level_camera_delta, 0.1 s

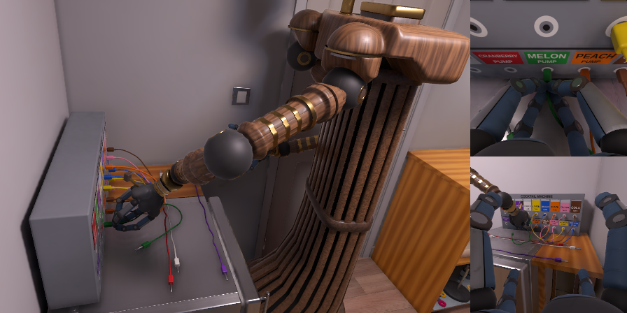R 69 654 1360, -84 -17 -52, -48 68 56, 195, tips 0 -110 179, 109 0 179, 0 109 179, -109 0 179. L -323 751 913, -73 65 -21, -63 -54 55, 4, tips 0 8 175, 12 -5 177, -1 -15 179, -15 -1 179. Base. Camera 810, 4 45 89, 100 -10 0

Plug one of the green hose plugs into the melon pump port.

R499500500500500500500t500500500i500500500m500500500r500500500 L487500494499500501514t500517509i506510504m501502499r500501500 B500500500
